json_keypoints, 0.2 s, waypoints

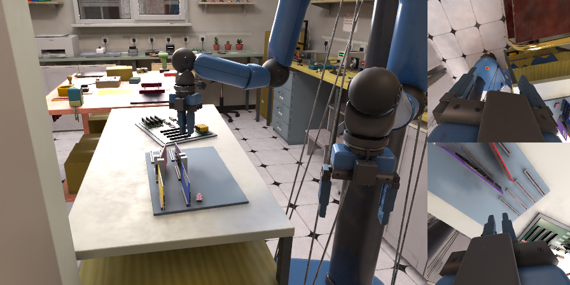R 459 -247 111, -1 0 -100, 68 -74 -1, 18. L 354 365 134, 1 1 -100, 81 -59 1, 94. Base. Camera 797 744 477, -37 -85 -37, -92 40 0
{"right": {"points": [459.6, -247.0, 231.3, 445.9, -233.1, 111.4, 471.4, -260.8, 111.2]}, "left": {"points": [352.1, 363.7, 254.1, 399.8, 331.2, 134.4, 307.7, 398.3, 133.8]}, "base": [0.0, 0.0, 0.000]}

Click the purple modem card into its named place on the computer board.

{"right": {"points": [469.2, -231.3, 233.4, 454.4, -219.5, 113.4, 484.0, -242.9, 113.4]}}
